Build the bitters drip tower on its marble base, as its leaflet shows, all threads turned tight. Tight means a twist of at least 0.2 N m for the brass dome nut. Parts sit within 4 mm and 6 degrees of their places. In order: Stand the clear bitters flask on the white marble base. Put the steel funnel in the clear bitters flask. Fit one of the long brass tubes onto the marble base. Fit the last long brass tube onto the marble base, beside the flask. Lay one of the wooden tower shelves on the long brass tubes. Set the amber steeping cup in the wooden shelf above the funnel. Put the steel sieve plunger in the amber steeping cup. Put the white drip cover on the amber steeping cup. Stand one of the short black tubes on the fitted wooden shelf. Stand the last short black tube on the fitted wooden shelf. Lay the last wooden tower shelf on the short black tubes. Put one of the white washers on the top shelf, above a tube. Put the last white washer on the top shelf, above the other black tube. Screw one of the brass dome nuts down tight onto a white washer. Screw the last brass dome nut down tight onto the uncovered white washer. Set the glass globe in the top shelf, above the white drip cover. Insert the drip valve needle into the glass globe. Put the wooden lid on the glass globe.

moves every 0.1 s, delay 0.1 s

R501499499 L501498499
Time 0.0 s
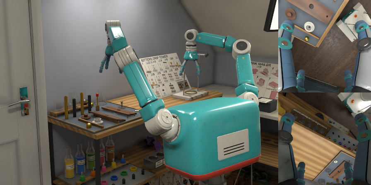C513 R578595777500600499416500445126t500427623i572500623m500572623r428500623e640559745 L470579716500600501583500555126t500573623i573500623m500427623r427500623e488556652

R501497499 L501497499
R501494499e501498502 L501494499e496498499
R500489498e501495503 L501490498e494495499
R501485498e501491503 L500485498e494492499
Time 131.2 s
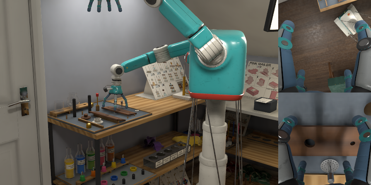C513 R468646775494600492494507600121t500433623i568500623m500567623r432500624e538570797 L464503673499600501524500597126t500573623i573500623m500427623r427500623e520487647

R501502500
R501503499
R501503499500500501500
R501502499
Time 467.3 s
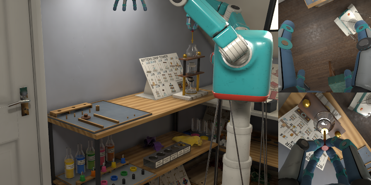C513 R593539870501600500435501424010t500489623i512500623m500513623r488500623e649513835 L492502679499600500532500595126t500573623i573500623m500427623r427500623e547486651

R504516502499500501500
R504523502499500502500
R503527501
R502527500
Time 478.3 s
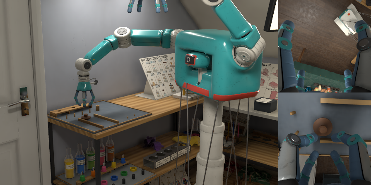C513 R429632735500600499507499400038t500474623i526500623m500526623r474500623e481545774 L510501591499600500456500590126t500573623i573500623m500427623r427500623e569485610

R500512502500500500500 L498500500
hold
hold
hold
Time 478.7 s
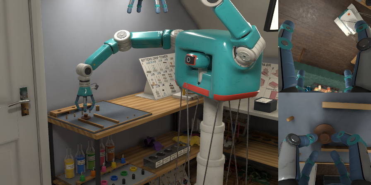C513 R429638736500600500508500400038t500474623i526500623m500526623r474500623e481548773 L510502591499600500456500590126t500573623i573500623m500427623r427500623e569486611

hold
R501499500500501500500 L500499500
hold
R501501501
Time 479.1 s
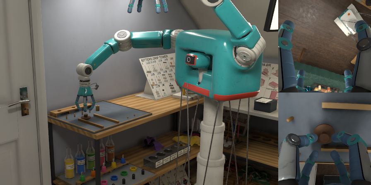C513 R430638736500600500507500400038t500474623i526500623m500526623r474500623e481548773 L510502591499600500456500590126t500573623i573500623m500427623r427500623e569486611

R501505501
R501511501
R500516500
R500517500t500505500i496500500m500495500r505500500
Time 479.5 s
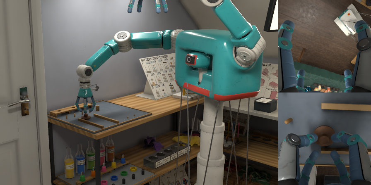C513 R430641736500600500507500400038t500474623i526500623m500526623r474500623e481550772 L510502591499600500456500590126t500573623i573500623m500427623r427500623e569486611

R501513501
R501506501500500500500t500505500i496500500m500495500
Rt500505500i496500500m500494500r505500500
Rt500505500i496500500m500495500r505500500
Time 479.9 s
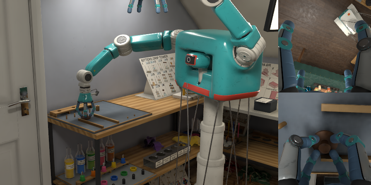C513 R430647736500600500507500400030t500478623i522500623m500522623r478500623e481555771 L510502591499600500456500590126t500573623i573500623m500427623r427500623e569486611

Rt500505500i496500500m500494500r505500500
Rt500505500i496500500m500494500r505500500
Rt500505500i496500500m500494500r505500500
Rt500501500i495500500m500498499r505500500
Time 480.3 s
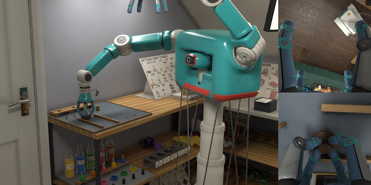C513 R430647736500600500507500400018t500484623i518500623m500516624r483500623e481555770 L510502591499600500456500590126t500573623i573500623m500427623r427500623e569486611

R501499500i495500500m500499499r501500500
Rt500502499i499500500m500497499r502500499
Rt500507497i495500497m500490496r508500496
Rt500510495i490500494m500485493r513500493
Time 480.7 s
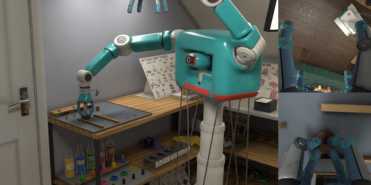C513 R430647736500600500507500400017t500484624i516500624m500516624r485500624e481555770 L510502591499600500456500590126t500573623i573500623m500427623r427500623e569486611

R501496501t500509496m500487494r512500494
R501490501
R503482501
R507475501
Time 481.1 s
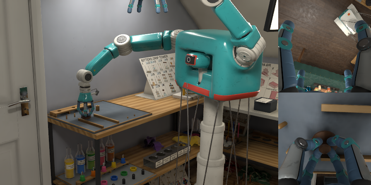C513 R430645737500600500507500400015t500486623i515500622m500514624r486500623e481554771 L510502591499600500456500590126t500573623i573500623m500427623r427500623e569486611

R512471502
R517471503
R524472504
R531473505500499500500
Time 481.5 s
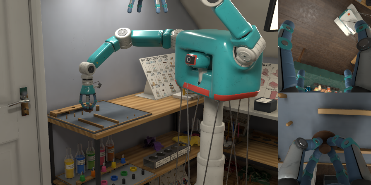C513 R434635737500600500507500400014t500486623i515500622m500514624r486500623e482544778 L510502591499600500456500590126t500573623i573500623m500427623r427500623e569486611

R536473506
R540472507i490500495m500487493
R540473507t500510495i489500494m500485492r513500493
R536476506500499499500t500509496i490500495m500487493r512500494
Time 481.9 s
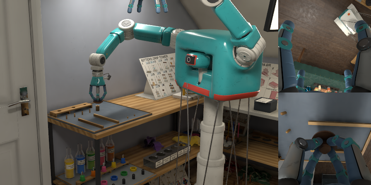C513 R449623739500600500507500400014t500486623i515500622m500514624r486500623e487533789 L510502591499600500456500590126t500573623i573500623m500427623r427500623e569486611

R528481504i489500495m500486493r513500494e511485514
R519486503i490500495m500487494r511500495
R510492502t500508496i491500495m500488494
R504496501
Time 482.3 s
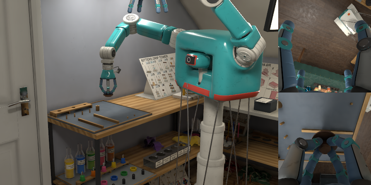C513 R461615741500600500508500400014t500486623i515500622m500514623r486500623e492526796 L510502591499600500456500590126t500573623i573500623m500427623r427500623e569487611

R501498500i491500496
hold
hold
hold
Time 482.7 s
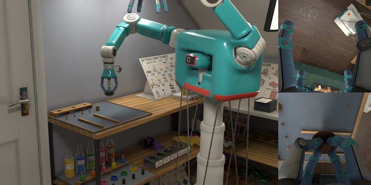C513 R462615741500600500508500400014t500486623i515500622m500514624r486500623e492526797 L510502591499600500456500590126t500573623i573500623m500427623r427500623e569487611

hold
R501500500
hold
hold
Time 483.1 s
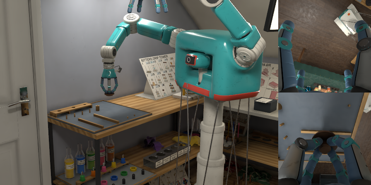C513 R462615741501600500508500400014t500486623i515500623m500514624r486500623e492526796 L510502591499600500456500590126t500573623i573500623m500427623r427500623e569487611

R500498500
hold
B500500499
B499500494
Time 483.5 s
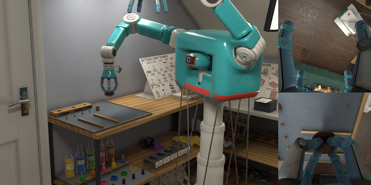C513 R462615741501600500508500400014t500486623i515500623m500514624r486500623e492526796 L510502591499600500456500590126t500573623i573500623m500427623r427500623e568487611

B496500485
B494500475
R503498503 B491499466
B489498457
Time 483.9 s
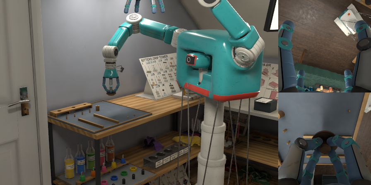C513 R466615747501600500504500400014t500486623i515500623m500514624r486500623e498526801 L506502595499600500460500592126t500573623i573500623m500427623r427500623e566486612

R501499501 L500499501 B487497447
B485496436
R501499501 B484494427
L502498501 B483493418
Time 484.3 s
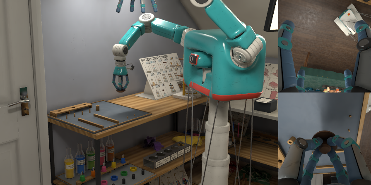C513 R479615765501600500490500400014t500486623i515500623m500514624r486500623e519526814 L499502609499600500473500596126t500573623i573500623m500427623r427500623e560487618

R501498501 B481491409
B481490399
L501498502 B482488395
L500499501500501500500 B482486394
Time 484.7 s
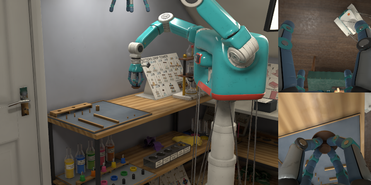C513 R502615787500600499471500404014t500486623i515500623m500514624r486500623e550526828 L492502630499600500492500600126t500573623i573500623m500427623r427500623e553487627

L499500500 B482484395
R501499500 B484482399
B485480406
R499499500 B486478413
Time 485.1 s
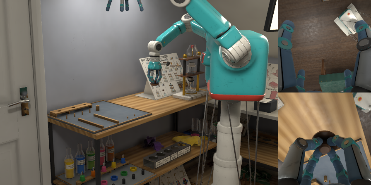C513 R531615807500600499451499413014t500486623i515500623m500514624r486500623e587526836 L487502656499600500515500599126t500573623i573500623m500427623r427500623e545487639

B487476420
L500499499 B489474432
B491472444
R499499500 B493471458
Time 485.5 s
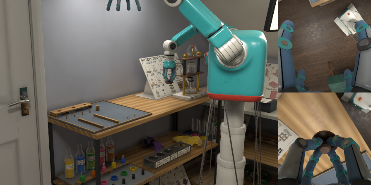C513 R553615817500600499437499422014t500486623i515500623m500514624r486500623e613526837 L485502676499600500531500595126t500573623i573500623m500427623r427500623e540487650

L499499500500499500500 B496469477
R499499499
R500499499
Ri490499495m500488495r511499495 L501498498
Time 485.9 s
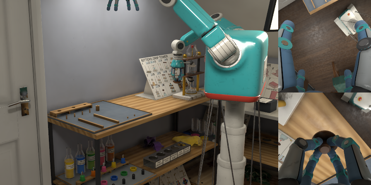C513 R564615822500600499431500428014t500486623i515500623m500514624r486500623e626526836 L483502687499600500538500592126t500573623i573500623m500427623r427500623e537487656

hold
hold
hold
hold
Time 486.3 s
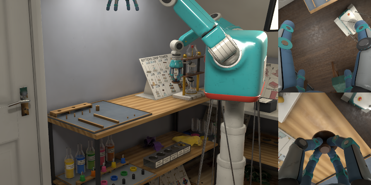C513 R562615821500600499432500427014t500486623i515500623m500514624r486500623e623526836 L483502685499600501537500593126t500573623i573500623m500427623r427500623e537486655

hold
hold
R501492500 B500500500
R502484500
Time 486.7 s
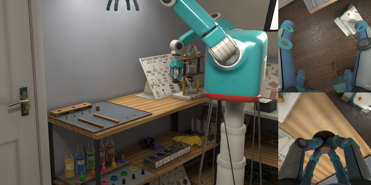C513 R562615821500600499432500427014t500486623i515500623m500514624r486500623e623526836 L483502685499600501537500593126t500573623i573500623m500427623r427500623e537487655

R500472501
R506461504 L503499501
R512452509 L507496500500501501500
R511451513500499500500
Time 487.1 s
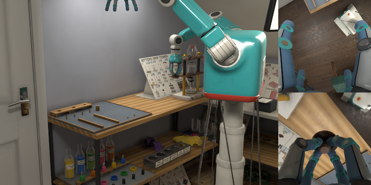C513 R562604822500600499432500427014t500486623i515500623m500514624r486500623e628522836 L482502685499600500537500593126t500573623i573500623m500427623r427500623e537486655

R510453519t500509495i489499494m499487493r512499493 L499499499500500500500
R512457524t500510495i487499493m499485492r514499493
R517460529500499500500i487499493 L500499500
R520461532i488499494r514499493 L502498498500499500500
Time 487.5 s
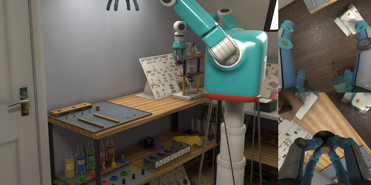C513 R567584830500600499433499426014t500486623i515500622m500514624r486500623e639518835 L483502685499600500537500593126t500573623i573500623m500427623r427500623e537487655

R522463534i488499494r514499493
R521465535500499499500t500509496i489499495m499487494r512499494 L500499499
R521467536i489499495r512499494
R522467537t500510495i488499494m499485493r514499493
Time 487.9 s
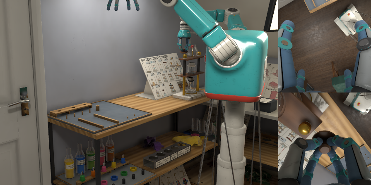C513 R577569845500600499434499425014t500486623i515500622m500514624r486500623e648517834 L483502685499600500537500593126t500573623i573500623m500427623r427500623e537487655

R524466537501499500500i487499493m499485492r514499493
R523467536t500511494i486499492m499484491r515499492 L503498499
R520475532i486499493r515499492e500495498
R516485528i486499493r515499492
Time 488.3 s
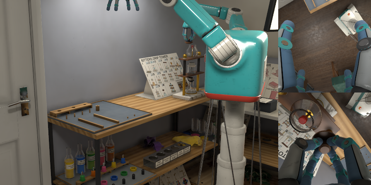C513 R586555861500600499435499424014t500486623i515500622m500514624r486500623e651517834 L484502685499600500537500593126t500573623i573500623m500427623r427500623e537486655

R512500520t500509495i488499494m499486493r513499493
R508513512t500508497i491499496m499488495r511499495
R504515506i491499496m499488495r511499495
R502511501i490499496m499488495r511499495
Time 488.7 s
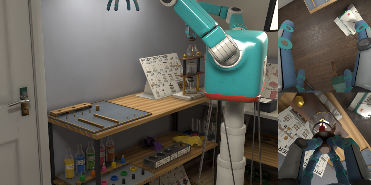C513 R592554870500600499435500424014t500486623i515500622m500514624r486500623e652517833 L484502685499600500537500593126t500573623i573500623m500427623r427500623e537487655

R501506499t500508496i490499495m499488494r511499494 L500499499
hold
hold
hold
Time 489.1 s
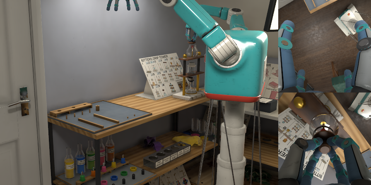C513 R592558870500600500435500424014t500486623i515500623m500514624r486500623e652517834 L483502685499600500537500593126t500573623i573500623m500427623r427500623e537487655

hold
R503499501500499501500
R505500501
R505501501499500501500
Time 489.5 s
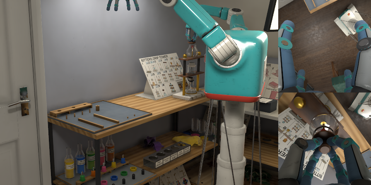C513 R592558870500600500435500424014t500486623i515500623m500514624r486500623e653518833 L483502685499600500537500593126t500573623i573500623m500427623r427500623e537487655

R504502501
R502503501
R501504500
R501504499i490499495m499488494r511499495
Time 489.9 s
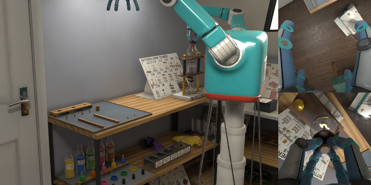C513 R594559871499600499435498424014t500486623i515500623m500514624r486500623e654518833 L484502685499600500537500593126t500573623i573500623m500427623r427500623e537487655

R502504499 L501498500
R501504499
R501503500
R501499500t500509496i489499494m499487494r512499494
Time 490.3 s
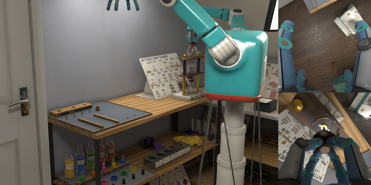C513 R594561871499600499435498424014t500486623i515500623m500514624r486500623e655519833 L484502685499600500537500593126t500573623i573500623m500427623r427500623e537487655

Ri489499494m499487494r512499494
R500499500i489499494m499487493r512499494
Ri489499495m499487494r512499494
Ri489499495m499487494r512499494
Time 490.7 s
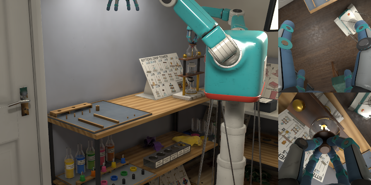C513 R594561871499600499435498424014t500486623i515500622m500514624r486500623e655519833 L483502685499600500537500593126t500573623i573500623m500427623r427500623e537487655

Ri489499495m499487494r512499494
Rt500506497i493499496m499491496r508499496
Rt500501499i498500499m500498499r502500499
Rt500499500i501500500m500501500r499500500
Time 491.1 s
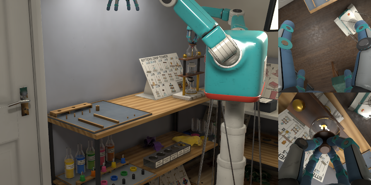C513 R594561871499600499435498424014t500486623i515500623m500514624r486500623e655519833 L484502685499600500537500593126t500573623i573500623m500427623r427500623e537487655

Rt500498500i502500500m500502500r498500500
Rt500497500i503500500m500504500r497500500
Rt500494500i505500500m500507500r494500500
Rt500492500i507500500m500509499r493500500
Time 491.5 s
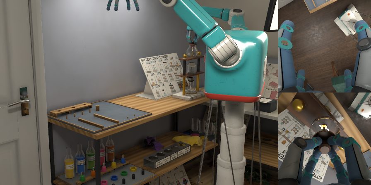C513 R594561871499600499435498424019t500484623i517500623m500516624r484500623e655519834 L484502685499600500537500593126t500573623i573500623m500427623r427500623e537487655

Rt500492500i504500501m500506500
Rt500494500m500503500
Ri501500500
R501497500t500499500
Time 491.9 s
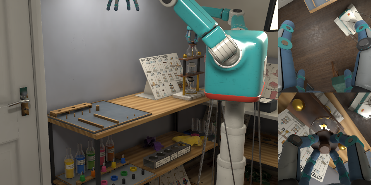C513 R593561871499600499435498424034t500476623i522500623m500523623r478500623e654519834 L484502685499600500537500593126t500573623i573500623m500427623r427500623e537487655

R501491500t500502500
R501484500t500496500i507500500m500506500r493500500
R504477501t500490500i513500500m500512500r488500500
R507474504
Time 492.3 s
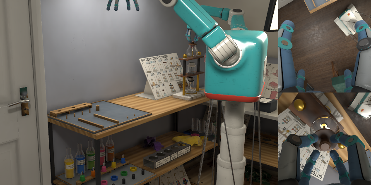C513 R594558871499600499435498424036t500475623i524500623m500524624r476500623e654518833 L484502685499600500537500593126t500573623i573500623m500427623r427500623e537487655

R511476507
R516481510i503500500
R521487514
R526492518
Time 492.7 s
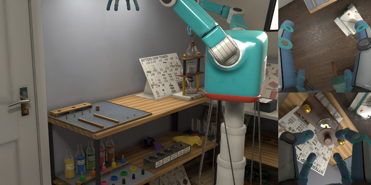C513 R598548874499600499435498424056t500465623i535500623m500535624r466500624e653517833 L483502685499600500537500593126t500573623i573500623m500427623r427500623e537487655

R532496522
R537498526
R538499527
R534499523
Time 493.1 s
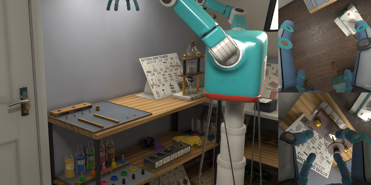C513 R611546883499600499435498424057t500465623i535500623m500535624r465500624e656518833 L484502685499600500537500593126t500573623i573500623m500427623r427500623e537487655

R525499516
R515499510
R507499504
R502499501
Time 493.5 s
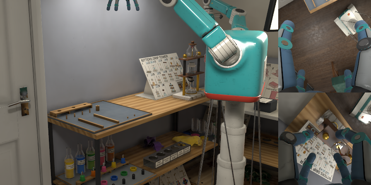C513 R622546891499600498435498424057t500465623i535500623m500535624r465500623e657518833 L484502685499600500537500593126t500573623i573500623m500427623r427500623e537487655

hold
hold
hold
hold
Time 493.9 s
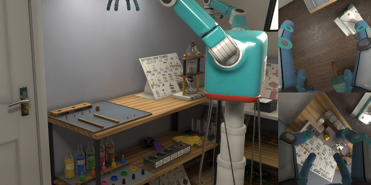C513 R623546891499600499435498424057t500465623i535500623m500535624r465500624e657518833 L484502685499600500536500593126t500573623i573500623m500427623r427500623e537487655

hold
L502499500
hold
hold
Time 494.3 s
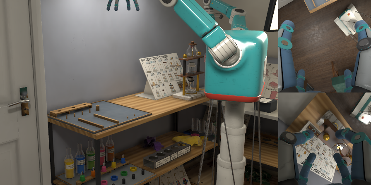C513 R623546891499600499435498424057t500465623i535500623m500535624r465500624e657518833 L484502685499600500536500593126t500573623i573500623m500427623r427500623e538487655

L501498499
hold
hold
hold
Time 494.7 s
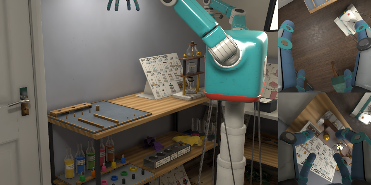C513 R623546891499600499435498424057t500465623i535500623m500535624r465500624e657518833 L484502685499600500536500593126t500573623i573500623m500427623r427500623e538486654

hold
hold
hold
hold
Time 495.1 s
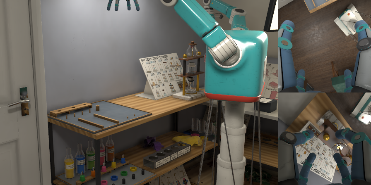C513 R623546891499600499435498424057t500465623i535500623m500535624r465500624e657518833 L484502685499600500536500593126t500573623i573500623m500427623r427500623e538486654

done
